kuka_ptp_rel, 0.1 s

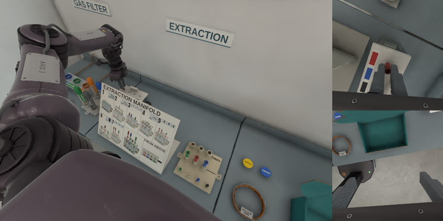R joints 8 142 -11 102 -77 51 99, 350 -489 477, 0 0 -100, 0 -100 0, 110. L joints 99 65 -127 54 -68 20 17, 468 603 166, 1 1 -100, 91 42 1, 10. Torso joints 883. Base. Head 36 52. Camera 111 40 727, 50 36 -79, 59 -81 0

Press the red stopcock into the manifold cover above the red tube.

R: PTP_REL {A1 0.25, A2 -0.08, A3 -0.33, A4 0.00, A5 0.00, A6 -0.05, A7 -0.25}
L: PTP_REL {A1 0.93, A2 -0.22, A3 0.01, A4 -0.14, A5 -1.33, A6 0.15, A7 -0.69}
L: GRIP(24.7)
